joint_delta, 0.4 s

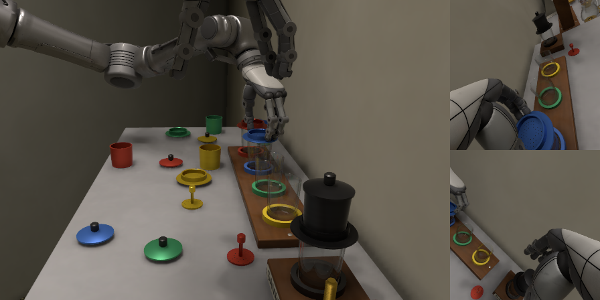R joints 82 55 -54 89 -106 76 -148, 684 -120 296, 0 0 -100, 94 34 0, 104, tips 9 -10 133, 25 112 135, 7 113 135, -11 113 131. L joints 50 44 -29 87 71 -74 -13, 747 247 116, 0 0 -100, -65 76 0, 57, tips 12 -12 134, 26 -84 135, 7 -85 135, -11 -46 61. Torso joints 679. Camera 704 -569 344, -4 95 -32, 100 5 2

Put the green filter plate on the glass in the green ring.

R501500500501500501501500 L473562543566543467509516t499507500i500490500m500491500r500503508
